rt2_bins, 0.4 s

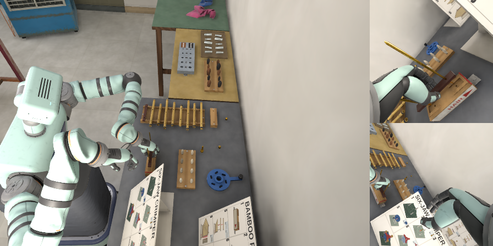R 450 -194 382, 0 0 -100, 97 26 0, 22, tips 13 22 105, 18 56 105, 4 56 105. L 501 24 88, 2 5 -100, -100 3 -2, 10, tips 13 -28 104, 18 -50 105, 4 -51 105. Base. Camera 594 -561 1063, 6 62 -78, 100 -3 5

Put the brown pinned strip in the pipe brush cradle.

0 128 128 128 128 128 128 188 128 128 128 128 128 128 128 128 128 128 129 126 128 128 128 255 128 128 128 128 128 128 128 128 128 128 128 128
